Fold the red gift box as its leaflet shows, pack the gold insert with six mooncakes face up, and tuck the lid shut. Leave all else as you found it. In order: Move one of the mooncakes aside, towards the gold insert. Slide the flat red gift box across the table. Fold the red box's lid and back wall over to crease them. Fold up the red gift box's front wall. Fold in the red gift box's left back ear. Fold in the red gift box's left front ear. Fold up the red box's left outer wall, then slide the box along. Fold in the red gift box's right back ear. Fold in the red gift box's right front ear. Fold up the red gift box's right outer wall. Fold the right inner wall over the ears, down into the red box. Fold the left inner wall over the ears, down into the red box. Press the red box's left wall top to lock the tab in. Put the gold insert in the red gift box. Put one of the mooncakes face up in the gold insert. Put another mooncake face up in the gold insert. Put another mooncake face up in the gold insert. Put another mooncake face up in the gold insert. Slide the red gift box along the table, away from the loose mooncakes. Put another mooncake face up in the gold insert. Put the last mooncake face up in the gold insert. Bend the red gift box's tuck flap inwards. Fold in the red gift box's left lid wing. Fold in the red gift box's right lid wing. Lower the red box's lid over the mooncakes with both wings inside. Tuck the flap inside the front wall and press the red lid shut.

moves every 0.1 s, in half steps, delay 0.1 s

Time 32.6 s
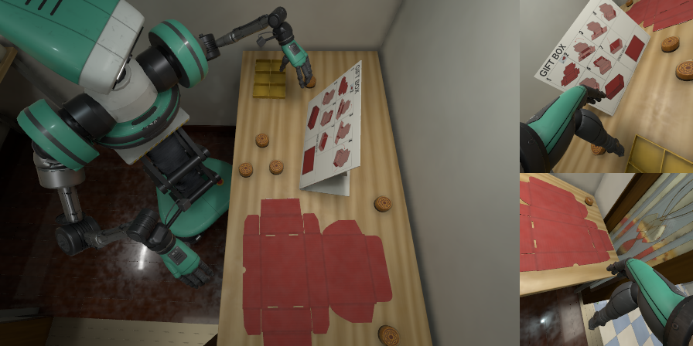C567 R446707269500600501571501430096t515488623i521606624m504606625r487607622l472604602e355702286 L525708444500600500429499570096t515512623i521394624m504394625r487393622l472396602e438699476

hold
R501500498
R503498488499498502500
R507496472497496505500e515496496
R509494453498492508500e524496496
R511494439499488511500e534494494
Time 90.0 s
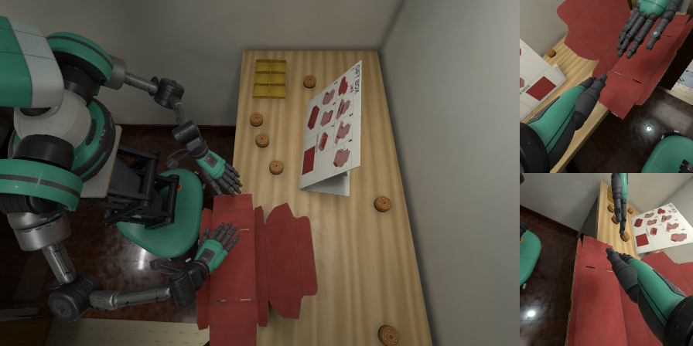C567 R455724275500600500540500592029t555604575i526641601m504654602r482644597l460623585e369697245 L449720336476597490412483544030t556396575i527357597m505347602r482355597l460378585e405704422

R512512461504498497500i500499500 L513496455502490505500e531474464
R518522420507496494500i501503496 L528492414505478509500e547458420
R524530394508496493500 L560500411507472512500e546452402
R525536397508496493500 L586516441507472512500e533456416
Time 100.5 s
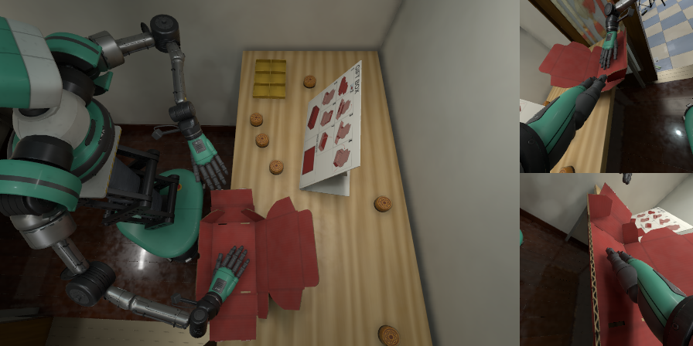C567 R463755263515597518537478590027t555604575i524641599m502651604r482645597l460623585e372706253 L446719351501600499454502589030t556396575i527357597m505346602r482355597l460378585e412665455

R487530583485504513500i503499501 L568504534505516503500
R486530580485504513500i504498502m507477518
R486530582483504512500 L504504502502502501500
R485528584483502512500i503499501
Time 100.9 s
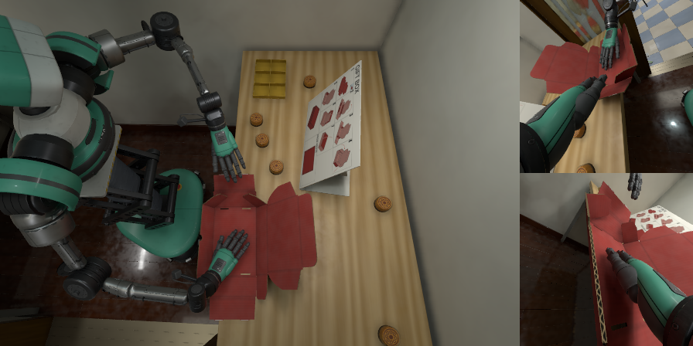C567 R462755278516597517543478588027t555604575i526641599m502651604r482645597l460623585e366710257 L459720359499600503465497594030t556396575i527357597m505346602r482355597l460378585e413662455

R485528584483502512500m508478517
R487526578485502513500i503499501m508479517
R490510559485500513500i503500501m508481516
R495488538i502500500m508480517
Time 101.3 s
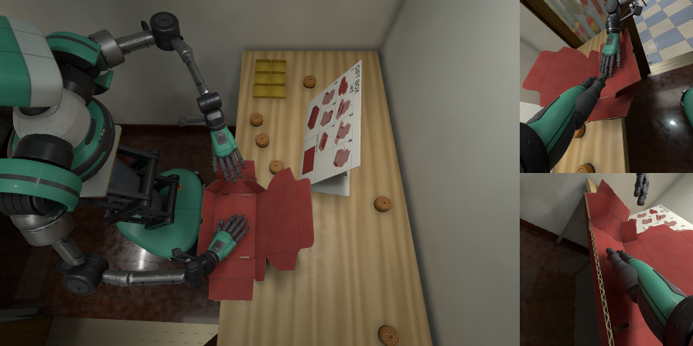C567 R461755292517597516547478585028t555604575i527642599m503651604r482645597l460623585e362713260 L459720359499600504465496594030t556396575i527357597m505346602r482355597l460378585e413663454

R498458519i501501499m508481516
R495436506489498510500i498502498m507482513
R478422490490510513500m504489508
R464416474491522518500m498508495 L498498499
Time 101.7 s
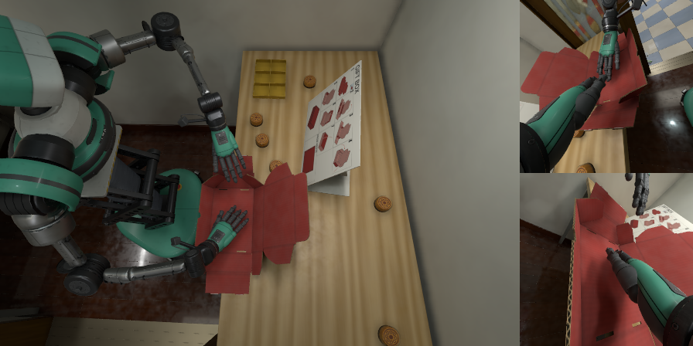C567 R460748297512598512548483586020t555604575i529643598m510634619r482645597l460623585e364711259 L460720360499600504465496594030t556396575i527357597m505346602r482355597l460378585e413663455

R454420467494530522500i499501498m495517487
R455422463497532521500m494516486e477480474 L499502493
R460426459497532521500m496510491 L506510459501502498500
R467434449497532521500i500501498m498507492 L514518420504504497500
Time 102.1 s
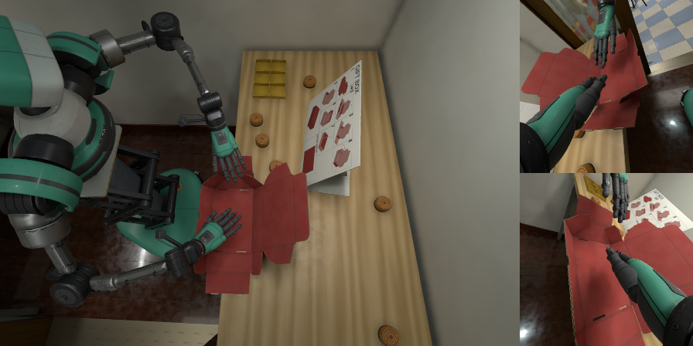C567 R452732291502600507564493577026t555604575i527643598m506646610r482645597l460623585e359707252 L459720359499600504465496594030t556396575i527357597m505346602r482355597l460378585e413662454

R484448431497532521500i500501498 L517524395504504497500e550508409
R501466414498532519500m500500499 L515528394504504497500
R516480406498532519500m500499500 L511544403504506497500
R526488408497532521500m500503496 L507560415504506497500
